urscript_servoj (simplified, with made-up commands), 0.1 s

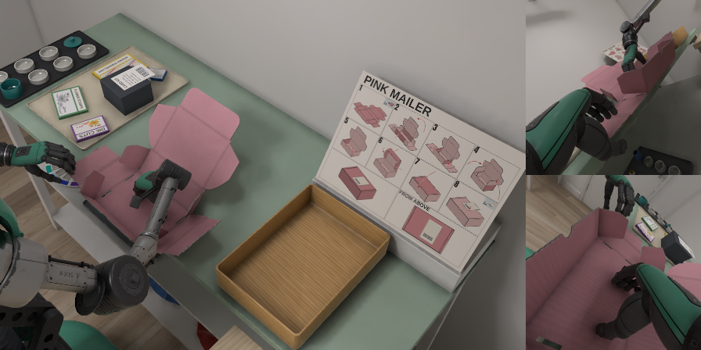R joints 35 19 -47 71 69 -65 -64, 456 -27 817, 1 1 -100, 3 100 1, 74, tips 15 3 124, 21 91 125, 4 91 125, -12 92 122, -27 93 108. L joints -22 28 4 90 121 -49 -108, 361 237 818, 44 -47 -76, -52 56 -65, 45, tips 15 -17 124, 21 -76 125, 4 -77 125, -12 -78 122, -28 -79 109. Torso joints 368. Base. Camera -13 -837 1947, 49 44 -75, 67 -74 0
right: servoj([0.6026, 0.3332, -0.8215, 1.2367, 1.2112, -1.1286, -1.1250])
right: rq_move(59)
right: set_thumb([0.015, 0.003, 0.124])
right: set_index([0.021, 0.091, 0.125])
right: set_middle([0.004, 0.091, 0.125])
right: set_ring([-0.012, 0.092, 0.122])
right: set_little([-0.027, 0.093, 0.108])
left: servoj([-0.3879, 0.4934, 0.0733, 1.5650, 2.1199, -0.8615, -1.8782])
left: rq_move(136)
left: set_thumb([0.015, -0.017, 0.124])
left: set_index([0.021, -0.076, 0.125])
left: set_middle([0.004, -0.077, 0.125])
left: set_ring([-0.012, -0.078, 0.122])
left: set_little([-0.028, -0.079, 0.109])
set_torso([0.368])
set_base([0.000, 0.000, 0.0000])

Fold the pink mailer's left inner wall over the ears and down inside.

right: servoj([0.6052, 0.3117, -0.8317, 1.1780, 1.2048, -1.1167, -1.1455])
right: rq_move(47)
right: set_thumb([0.015, 0.004, 0.125])
right: set_middle([0.001, 0.102, 0.127])
left: servoj([-0.2973, 0.4874, 0.0212, 1.4812, 2.1133, -0.8540, -1.8837])
left: rq_move(137)
left: set_index([0.021, -0.077, 0.125])
left: set_middle([0.004, -0.076, 0.125])
set_base([0.000, 0.000, -0.0002])
